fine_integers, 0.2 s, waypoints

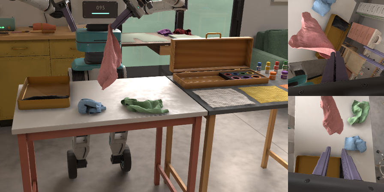R 468 -179 360, 6 37 -93, 99 -15 0, 30. L 454 19 365, -3 -73 -69, 50 -61 62, 2. Base. Camera 2111 -300 618, -90 27 -35, 27 96 3
46771,-17938,35963,-21763,-18639,-4208,2993,45435,1941,36520,22723,5894,-2896,199,0,0,0

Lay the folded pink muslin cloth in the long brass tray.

46716,-18076,35641,-21387,-18480,-4663,2993,45408,2281,36642,23123,5030,-2356,386,2,4,2
